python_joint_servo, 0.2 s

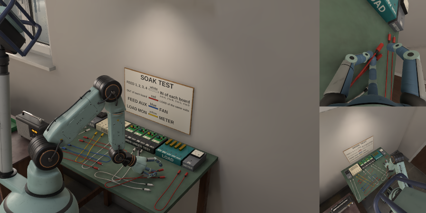R joints 21 40 134 10 -53 64, 444 -232 27, 66 -43 -62, -22 -89 39, 25, tips 0 -8 146, 40 23 148, -7 5 147. Torso joints 262. Base. Camera -730 -1057 1131, 74 51 -45, 58 -82 3
arm.servo_j([0.365, 0.697, 2.333, 0.174, -0.924, 1.120])
arm.gripper.move(0.025)
arm.move_thumb(0.000, -0.008, 0.146)
arm.move_index(0.040, 0.023, 0.148)
arm.move_middle(-0.007, 0.005, 0.147)
torso.move(0.262)
base.move(0.000, 0.000, 0.000)

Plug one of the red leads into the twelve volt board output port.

arm.gripper.move(0.019)
arm.move_thumb(0.000, -0.006, 0.146)
arm.move_index(0.034, 0.020, 0.151)
arm.move_middle(-0.005, 0.003, 0.145)
